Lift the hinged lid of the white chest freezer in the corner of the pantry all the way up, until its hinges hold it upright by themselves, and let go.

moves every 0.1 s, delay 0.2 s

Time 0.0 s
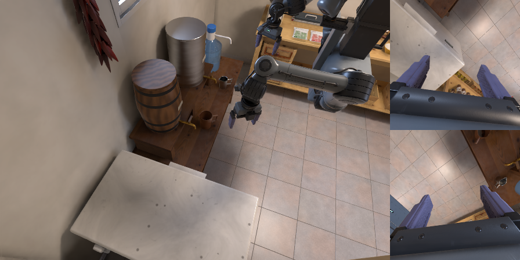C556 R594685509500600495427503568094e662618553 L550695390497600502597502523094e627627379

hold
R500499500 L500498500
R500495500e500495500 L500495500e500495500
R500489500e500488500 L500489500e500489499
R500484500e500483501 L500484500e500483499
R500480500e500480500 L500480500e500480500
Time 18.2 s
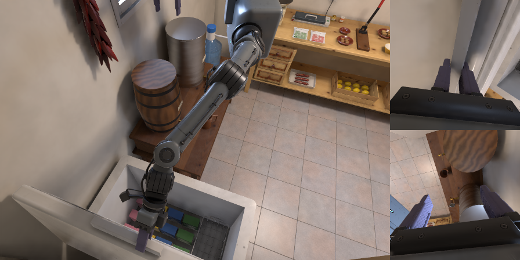C556 R466633504502600496407503537094e514566570 L461685268474566430523575562026e523616374

hold
L501501502
L502498507
L504493512
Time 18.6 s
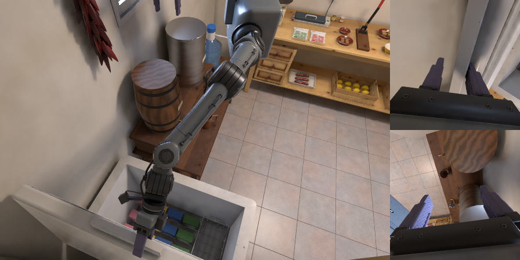C556 R466633503502600496407503537094e514566570 L460684266474566430523575562044e523616374

L506487517
L509485524499500500500
L513484533498499501500
L515485540498499501500
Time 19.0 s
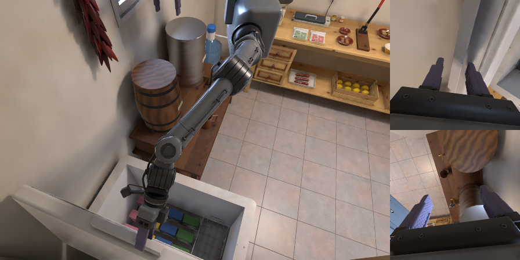C556 R466633504502600496407503537094e514566571 L462680273474566430523575562044e530607375

L517488543497500501500
L518491544496500501500
L516495540496500501500
L513498534496500501500
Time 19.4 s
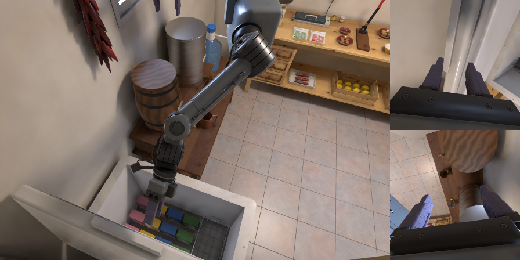C556 R466633504502600496407503537094e514566571 L469674291473562427521578559044e544592380

L510499526497500501500
L507500518
L503500509499499500500
L501500503
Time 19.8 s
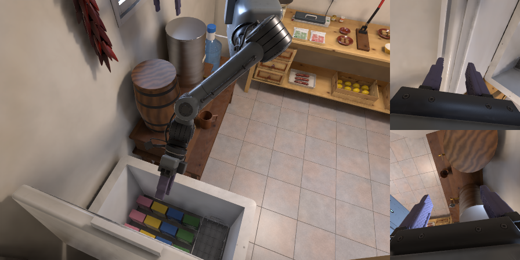C556 R466633504502600496407503537094e514566570 L474673305472558423520582554044e549586383

hold
hold
hold
hold
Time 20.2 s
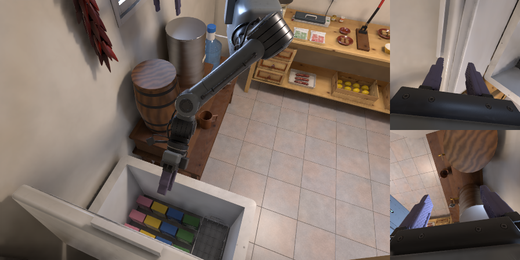C556 R466633504502600496407503537094e514566570 L475673306473557423520582554044e548586384

hold
hold
hold
hold
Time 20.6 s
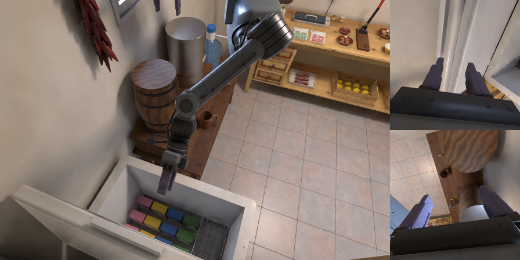C556 R466633504502600496407503537094e514566570 L475673306473557423520582554044e548586384

hold
hold
hold
hold
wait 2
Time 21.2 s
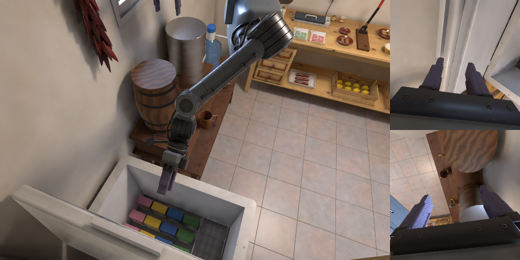C556 R466633504502600496407503537094e514566570 L475673306473557423520582554044e548586384

done
